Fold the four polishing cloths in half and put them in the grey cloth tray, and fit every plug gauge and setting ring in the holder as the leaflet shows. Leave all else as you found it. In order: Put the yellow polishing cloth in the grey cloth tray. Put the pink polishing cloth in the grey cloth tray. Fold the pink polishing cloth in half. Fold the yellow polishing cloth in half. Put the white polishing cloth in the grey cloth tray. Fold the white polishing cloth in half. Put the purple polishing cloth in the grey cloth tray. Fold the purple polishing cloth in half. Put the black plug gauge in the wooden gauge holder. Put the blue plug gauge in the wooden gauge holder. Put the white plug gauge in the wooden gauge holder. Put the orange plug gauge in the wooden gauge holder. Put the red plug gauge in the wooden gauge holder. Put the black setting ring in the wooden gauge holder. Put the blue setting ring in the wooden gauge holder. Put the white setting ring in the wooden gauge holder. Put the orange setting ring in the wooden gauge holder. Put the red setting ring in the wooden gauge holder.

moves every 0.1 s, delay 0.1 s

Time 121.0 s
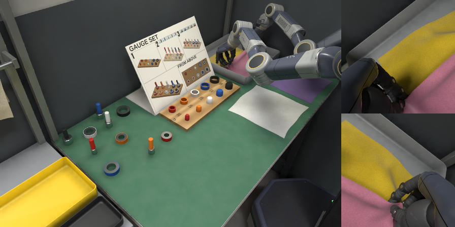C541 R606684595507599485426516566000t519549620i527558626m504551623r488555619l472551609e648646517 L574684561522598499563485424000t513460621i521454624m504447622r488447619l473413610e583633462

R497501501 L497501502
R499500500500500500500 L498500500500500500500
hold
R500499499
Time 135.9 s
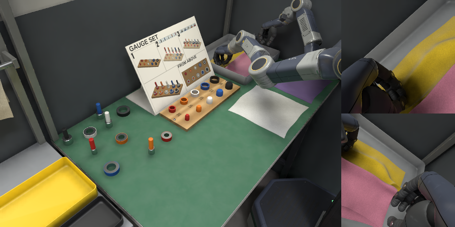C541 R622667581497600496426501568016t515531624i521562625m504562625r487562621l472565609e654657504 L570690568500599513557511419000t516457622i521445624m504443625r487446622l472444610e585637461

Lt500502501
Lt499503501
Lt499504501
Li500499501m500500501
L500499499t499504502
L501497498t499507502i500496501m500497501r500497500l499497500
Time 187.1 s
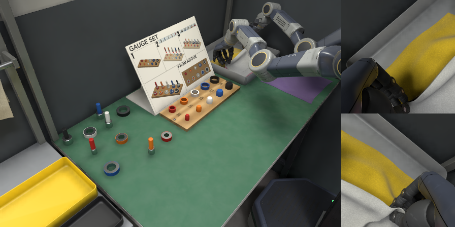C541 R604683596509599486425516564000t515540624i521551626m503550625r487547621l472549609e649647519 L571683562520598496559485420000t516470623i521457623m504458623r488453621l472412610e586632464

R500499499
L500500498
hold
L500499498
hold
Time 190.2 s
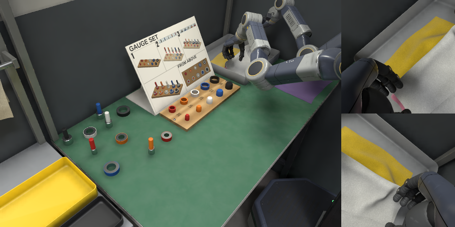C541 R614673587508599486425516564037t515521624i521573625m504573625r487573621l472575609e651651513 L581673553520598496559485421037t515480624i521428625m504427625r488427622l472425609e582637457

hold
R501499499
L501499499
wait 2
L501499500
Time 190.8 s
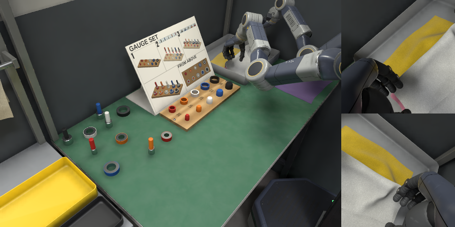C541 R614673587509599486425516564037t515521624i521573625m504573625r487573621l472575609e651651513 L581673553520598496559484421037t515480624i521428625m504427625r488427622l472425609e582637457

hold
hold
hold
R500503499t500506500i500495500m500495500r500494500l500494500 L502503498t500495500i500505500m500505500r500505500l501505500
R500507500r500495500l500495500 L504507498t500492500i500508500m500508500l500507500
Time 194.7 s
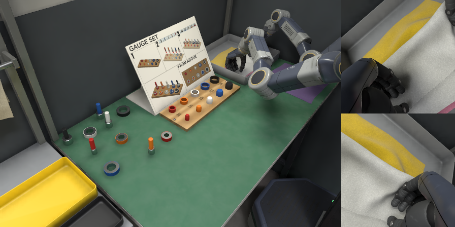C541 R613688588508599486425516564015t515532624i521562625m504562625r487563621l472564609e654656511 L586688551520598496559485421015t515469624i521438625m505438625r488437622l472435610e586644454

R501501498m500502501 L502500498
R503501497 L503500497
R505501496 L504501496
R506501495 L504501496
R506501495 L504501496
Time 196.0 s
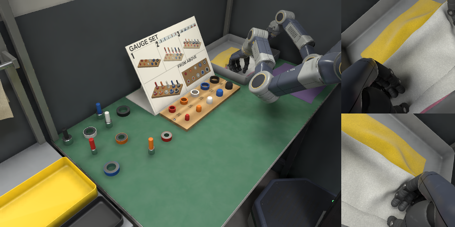C541 R618688584508599486425515564015t515532624i521562625m504562625r487563621l472564609e657659508 L590688548520598496559485421016t515469624i521438625m504437626r487438622l472435610e586647451

R506501496 L504500497
R505500496 L503500497m500501500
L502500498
Lm499501500
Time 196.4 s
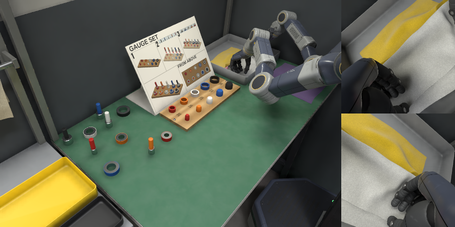C541 R620688583508599486425516564015t515532624i521562625m504562625r487563621l472564609e658660507 L591688547520598496559485421016t515469624i521438625m505437626r488437622l472435610e586648451

hold
Lm499501499
hold
R500499499 L500499499
R500496499 L500496499
R501492499 L500492499m501499500
R501486499 L501487499
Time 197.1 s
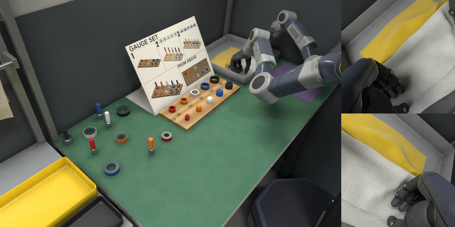C541 R620688583509599486425516564015t515532624i521562625m504562625r487563621l472564609e658659507 L591688547520598495559484421015t515469624i521438625m503439625r488437622l472435610e586647451

R501482499 L501483499
R502479498501500501500 L502480499501500501500
R504478497502501502500 L503479498502500502500
R507478496504502503500 L505478497504501503500
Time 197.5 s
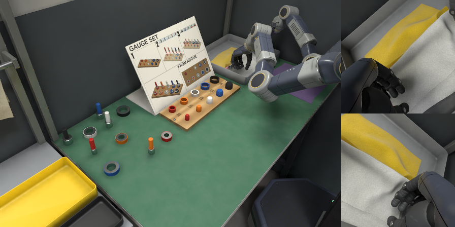C541 R620680583508599487425514564015t515532624i521562625m504562625r487563621l472564609e656658508 L591680547519598497559486421016t515469624i521438625m504438625r488437622l472435610e585646452

R509480495506502503500 L506479496505501504500
R510482494506502504500 L507482495505500504500
R510484494506502504500 L508484496505500504500
R510486495505502503500 L507486496505501504500
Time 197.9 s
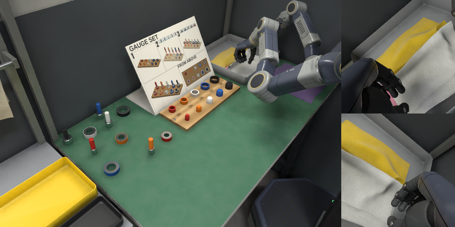C541 R624671581502600495426505567015t515532624i521562625m504562625r487563621l472564609e659660505 L594672546513599504559495420016t515469624i521438625m504438625r488437622l472435610e584646450

R508488495504502503500 L506488496504501504500e497499497
R506491496503502502500 L504491497503500503500
R504494498503501501500 L503493498502500501500
R502497499 L502497499
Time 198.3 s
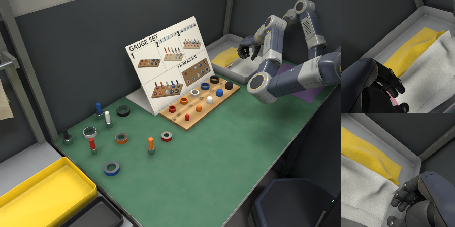C541 R627667580498600501428498570015t515532624i521562625m504562625r487563621l472564609e660662503 L596667545508599509559503419016t515469624i521438625m504438625r488437622l472435610e584646449

hold
hold
hold
B498500500
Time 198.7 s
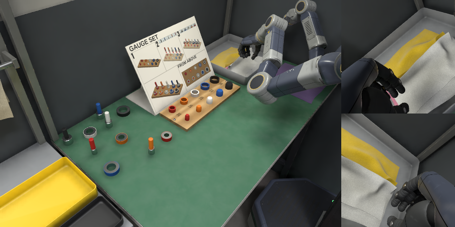C541 R627667580498600502428497570015t515532624i521562625m504562625r487563621l472564609e660662503 L596667546509599510559503419016t515469624i521438625m504438625r488437622l472435610e584646449

B490500500
B476500500
B461501500
L505496495501500501500 B450501500
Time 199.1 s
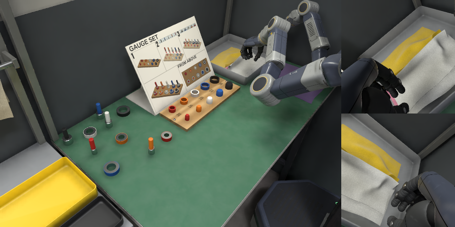C541 R633667574498600502428498570015t515532624i521562625m504562625r487563621l472564609e668662496 L602667540509599509559502419016t515469624i521438625m504438625r488437622l472435610e591646443

B444501500
R501499498 B443500500
B446500500
B454501500
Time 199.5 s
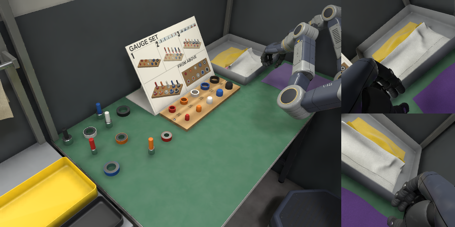C541 R653666556498600502428497570015t515532624i521562625m504562625r487563621l472564609e686662480 L621666522508599510559504419016t515469624i521438625m504438625r488437622l472435610e609646426

B465501500
B480500500
hold
hold
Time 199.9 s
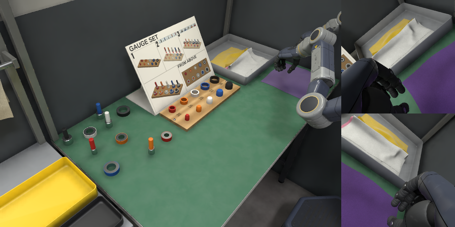C541 R660666549498600502428497570015t515532624i521562625m504562625r487563621l472564609e693662473 L629666515508599510559504419016t515469624i521438625m504438625r488437622l472435610e616646419

hold
hold
hold
hold
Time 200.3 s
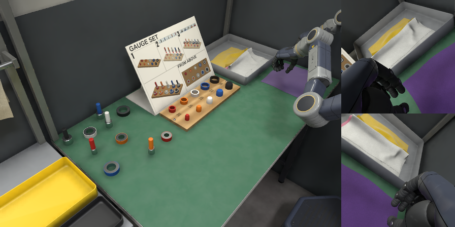C541 R659667551498600502428497570015t515532624i521562625m504562625r487563621l472564609e692662473 L627667516508599510559503419016t515469624i521438625m504438625r488437622l472435610e616646420

hold
hold
hold
hold
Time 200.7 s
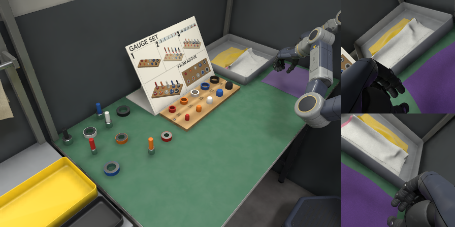C541 R659667550498600502428497570015t515532624i521562625m504562625r487563621l472564609e693662473 L628667516508599510559503419016t515469624i521438625m504438625r488437622l472435610e616646419

R503501498t500492500i500508500m500508500r500507500l500508500 L503501499t500507500i500493500m500493500r500493500l501493500
R505504498t500484501i500516501m500515500r500511500l500513500 L505504500t500515500i500484500m500485500r500486500l500488500
R507508499t500477500i500523500m500517500r500517501l500523500 L507509501500501500500t500523500i500477500m500479501r500479500l500478500
R509511499500501500500t500479500i500520500m500520500r500521500 L508511502500502500500t500521500i500479500m500482501r500483500
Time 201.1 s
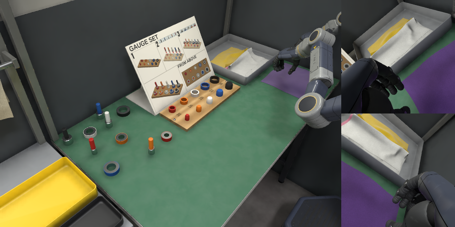C541 R660668550498600502428497570036t515522625i521573626m504572625r487571622l472574610e694662473 L629668516508599510558503419035t515478625i521428625m504428625r488427622l472426610e616647420

R511514499m500514500l501510499 L510513503m500487500r500486500l501489499
R512516498500501501500l501503499 L511515503500501501500r500493500l501495498
R511517498t500498500l500503499 L510518502500501501500
R508518499500501500500r500501500l500503499 L508519501501501500500
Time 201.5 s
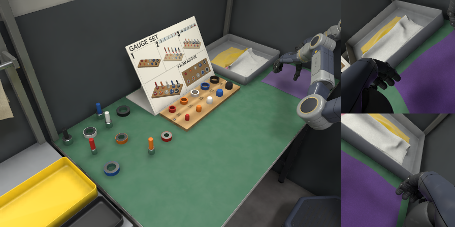C541 R666676550497600502429497571070t515504624i521589625m504589625r487589622l472589609e700666469 L634676518508599509556503417070t515496624i521411625m504411625r488411622l473411609e619649420

R505519499 L505519500501501500500
R502519498 L502519500
R501518498l500499500 L501518500
R501515499l500499501 L501516499
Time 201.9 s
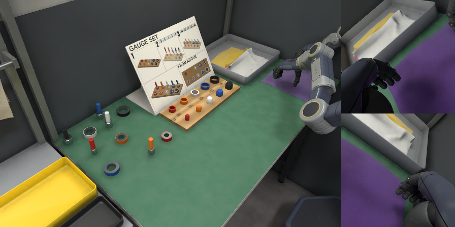C541 R667684550498600502430497571070t515504624i521589625m504589625r487589622l472591608e706669466 L635684518508599510556504417070t515496624i521411625m504411625r488410622l473412609e622652418

R501511499 L500511498
R500508499l501499501 L500507499
Rl500501500 L500504499e498498500
R500500499
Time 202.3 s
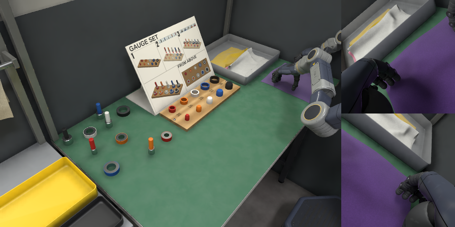C541 R667688550498600502430497571070t515504624i521589625m504589625r487589622l473590609e708670465 L635688518508599510555504417070t515496624i521411625m504411625r488410622l473412609e622653417

hold
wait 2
R500501499 L500501499
R500502499 L500502499
R500503499 L501503499
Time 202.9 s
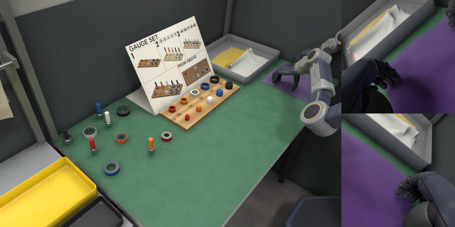C541 R667689550498600502430497571070t515504624i521589625m504589625r487589622l472591608e708670465 L635689518508599510556504417070t515496624i521411625m504411625r488410622l473412609e622653417

R500503499 L501503499
R501502499 L500502499
R501502499 L500502498
R501502499 L500502498
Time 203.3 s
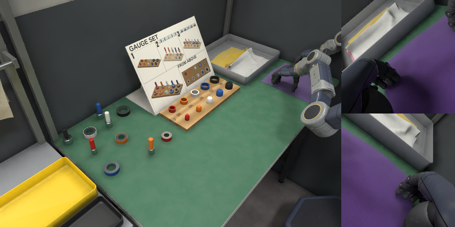C541 R667690550497600502430497571070t515504624i521589625m504589625r487589622l472591608e709670465 L635690518508599510556504417070t515496624i521411625m504411625r488410622l473412609e622654416

R500502499 L500501499
R500501499 L500501499
L501502499
R500501499
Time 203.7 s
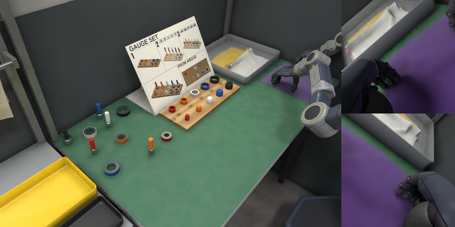C541 R667691550498600502430497571070t514504624i521589625m504589625r487589622l472591608e709670465 L635690518508599510556504417070t515496624i521411625m504411625r488410622l473412609e622654416

L501503499
R500502499 L500503499500500500500
Rt501501500
hold
R501501499 L501502499
Rt502501500
hold
Lt501500500
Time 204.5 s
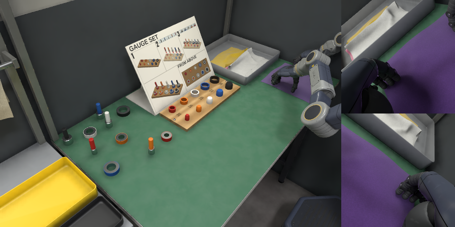C541 R667691550498600501430497571070t515504624i521589625m504589625r487589622l472591608e709670465 L635690518508599509556503417070t515495624i521411625m504411625r488410622l473412609e622654416

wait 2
R500502499t501510500i500491500m500492500r500492500l500491501 Lt500491500i500508500m500508500r500508500l499506500
Rt501513500i500487500m500488500r500488500l500487501 Lt500487500i500512500m500512500r500511500l499509500
R500503499i500488500m500488500r500488500l500488500 L500503499i500512500m500512500r500511500
R500503500500500501500t501500500i500488500m500488500r500488500l500490499 Lt501500500i500512500m500512500r500512500l500508499
R499503501i500488500m500488500r500488500l500489500 L499504501i500512500m500512500r500512500l500510500
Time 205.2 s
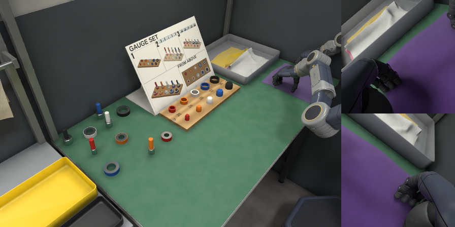C541 R667691549498600501430498571056t514507624i521577625m504578626r487579622l472579610e709670465 L636690518508599509555503417056t514492624i521421625m504421625r488420622l473421610e622654416

Rt501508500i500497500m500499499r500494500l500496500 Lt501498500i500503500m500502500r500506500l500505500
R500504500t502527497i500492498m500496498r500497500l500498500 L500505500t501480499i500505499m500502499r500504500l500504500
Rt504544491i499486495m500493497r500499500l500499500 L501504499t502462494i500511496m500505497
R500502500t504547489i499484495m500491498 Lt504453489i499518494m500509497l500502500
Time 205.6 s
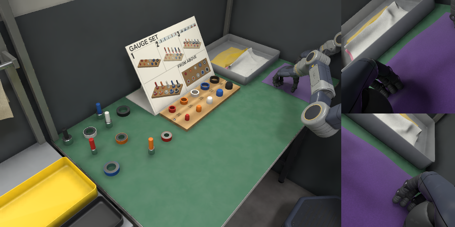C541 R667691549498600501430498571043t514510624i521566624m504570624r487569622l472571609e709670465 L635691518509599509555503417047t515492624i521431625m504429625r488431622l472429609e622654416

Rt504535488i499485495m500489497r500494500l500494500 L498503501t504458487i499517494m500511497r500505500l500505500
Rt502516494i500489497m500489498r500491500l500491500 L499502500t502477491i500514496m500511498r500508500l500509500
R501501498t502512495i500487497m500491499r500491500l500491500 Lt501489496i500512497m500509499r499507500l500509500
R502501498t501509497i500487497r500491500l500492500 Lt500491497i500512497m500509499r499507500l500508500
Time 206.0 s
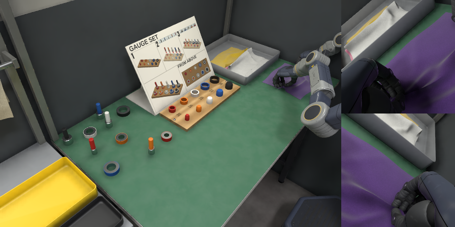C541 R666691550497600501430497571000t517544618i521558623m504557621r487563622l472564609e709670465 L635691519508599510555504417000t518454617i521444622m504439623r488437622l472436609e623654416

Rt500505499i499489498m500497501r500493500l501494500 Lt500494499i499510498m500508499r500507500l500506500
Rt500500501i499492498m500498501r500494500l501495500 Lt499501501i499508499m500506499r500506500l500506500
Rt499497502i500493499m500499501r500495500l500495500 Lt498504503i500506500m500505500r500505500l500505500
Rt499495502i500495499m500499501l500496500 Lt498506503i500504500r500505500l500505500
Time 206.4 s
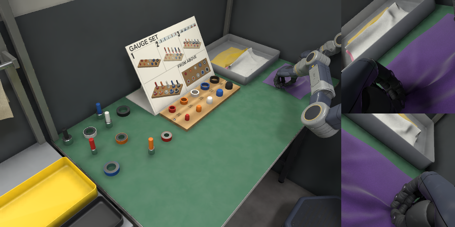C541 R666691550497600502430496571000t516542620i520556624m504554623r487554622l473556609e709670464 L635691519508599510556504417000t518456619i520446624m504443624r487446622l472444610e622654416

Rt499494503i500496500r500497500 Lt498506503r500504500
Rt500495502m500500501l500498500 Lt499505502i500501500m500504500r500504500l501503500
Rt500496502m500500501
Rm500499501r500498499l500498500 L502504497t500503501i500500501l500502500
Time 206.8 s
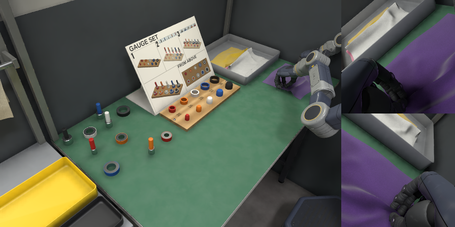C541 R666691550496600502430496571003t515536623i521555625m504554624r487550622l472552609e709670464 L635691519508599511555505417001t516462623i521449624m504444625r487451622l472448610e622654416

Rt500498501 Lt500503501
Rt500502500i500495499m500498500 Lt500498500i500502500m500505499r500501500
Rt501514495i500490496m501495498r500499500l500499500 L502504497t501486495i499509496m501508497l500501500
Rt503526488i499484493m501491496 Lt503474488i499515493m501512496
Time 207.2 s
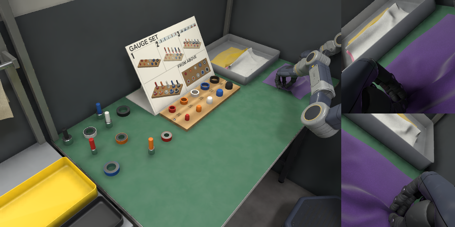C541 R666691550497600502430496571000t516537623i521552625m504554625r487549621l472550609e709670464 L635691519507599511555505417000t516461623i520450624m504446625r487452622l472450610e623654416

Rt504532483i498481491m501489495r500499500l500499500 Lt504469484i499518491m501513495r500501500
hold
Ri498480491m500491496r500499500 Li500520490m501508496r502506497
Rt504532483m500490495 Lt505474485i499522490m501508496
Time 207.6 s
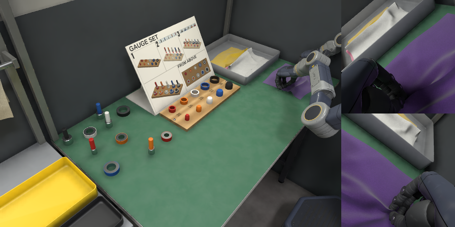C541 R667691550497600502430496571000t516539622i522551625m505551624r487548621l472550609e709670464 L635691518507599510555504417000t514455621i520449625m504452623r487452622l472451610e623654416

R501502498i497479490 L502502498t505474485m500508496
Rt505533483i499478490m501490495 Lr500501500
L502501499t505473485i498522489m500509496
Rt505534482i498477489m502490495
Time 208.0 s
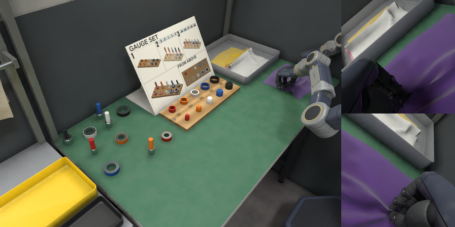C541 R666691550497600502430497571000t515539623i521551626m502549624r487547621l472550609e709670465 L635691518508599510556504417000t514455621i521450625m503454623r489457620l472451610e623654416

Ri498477489m503490495 Lt506473485i497522489
hold
R500500499500500500500m503489495 L500500499500500500500t506472484m502508496
Rt506535481i497476488 Li496522488
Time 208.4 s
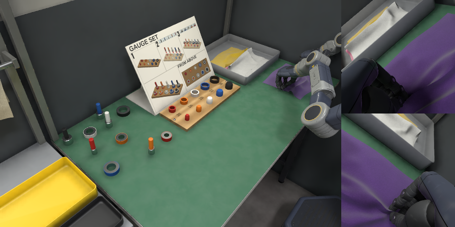C541 R666691550497600502430497571000t515539623i521551626m503549625r487547621l472550609e709670465 L635691518508599510556504417000t514454621i522451625m504454623r489457620l472451610e623654416

R501500499 Li496523488m502509496
Li496523488
hold
L500500499
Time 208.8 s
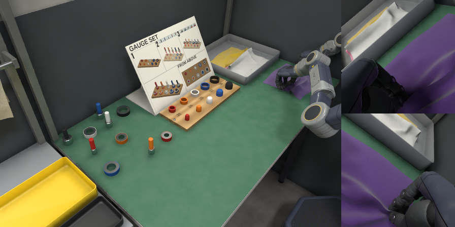C541 R666691550497600502430496571000t516539623i522551626m506549626r487547621l472550609e709670465 L635691518508599510555504417000t514454621i522451625m503456624r489457620l472451610e623654416

Lt506472484
L500499499
L500496499
L501493499
L502490498500500501500
L502490497500501502500
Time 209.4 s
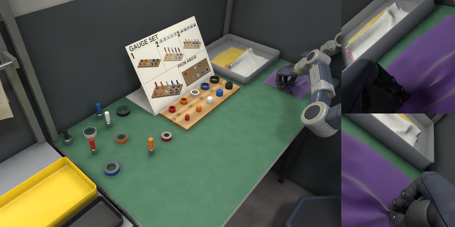C541 R666691550497600502430497571000t516539623i522550626m506549626r487547621l472550609e709670464 L635689518508599510556504417000t514454621i522451625m503455624r489457620l472451610e622653417

L503492497500502503500
L504495496499502503500
L505497496499501503500t505478489i498516492m502503497r500496500l501497500
L505498496500501504500
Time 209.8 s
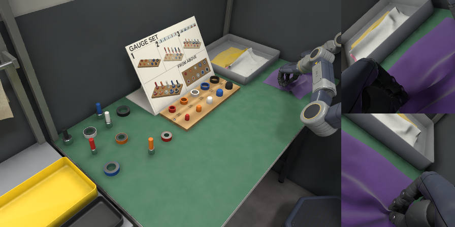C541 R666691550497600502430497571000t516539623i522551626m506549626r487547621l472550609e709670464 L636686517504600509553505416000t514454621i522451625m503455624r489457620l472451610e622653417

L504498496500501503500
L502498497499501502500t506472483i499522488m501506495
Li499523488
Li499523489
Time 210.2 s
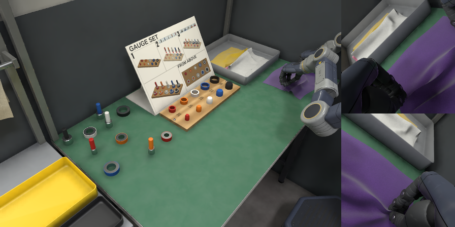C541 R666691550497600502430497571000t516539623i522551626m506549626r487547621l472550609e709670464 L637685516500600508552507415000t515453621i521448626m505453624r489453620l473448610e622653417

L501500499t505473484
Li497522489
Lt504476486i497520490m499506496r500499500l499498500
Lt502492495i499505497m499497499r499490502l498491501
Lt500515502i499488500m499485501r499483502l499486501
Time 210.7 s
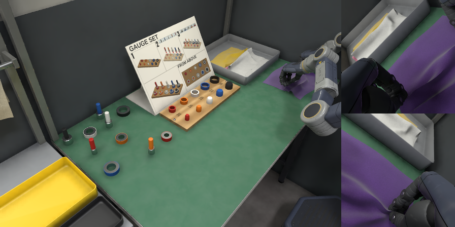C541 R666691550497600502430497571000t516539623i522551626m506549626r487547621l472550609e709670464 L637686516500600508552507415000t515452621i522449626m505452623r489453620l472447610e622653417

Lt500528504i500480501m499472504r499480502l500484500
Lt500528505i499482500m500478503r500487500l501486499
Li500488499m500488500r500490500l501490499
Li499495499r500493500l501494499
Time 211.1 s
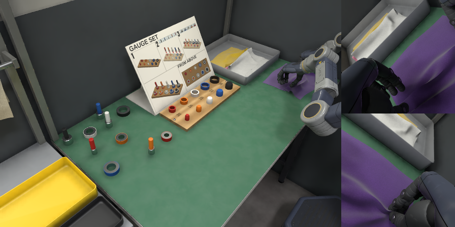C541 R666691550497600502430497571000t516539623i522551626m506549626r487547621l472550609e709670464 L637686516500600508552507415033t515477624i522430626m504428626r488433622l472428610e622653417

Lt500502500
Lr500497500
hold
hold
L500501499
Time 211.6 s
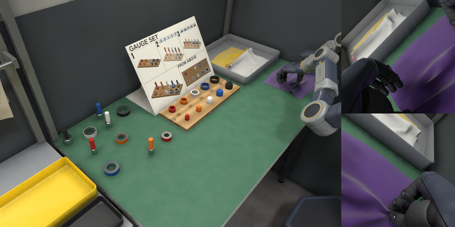C541 R666691550497600502430497571000t516539623i522551626m506549626r487547621l472550609e709670464 L637686516500600508552507415038t515480625i521427625m504427625r488426622l473424609e622653417

L500502500
L501504500
L501504500
L501505499
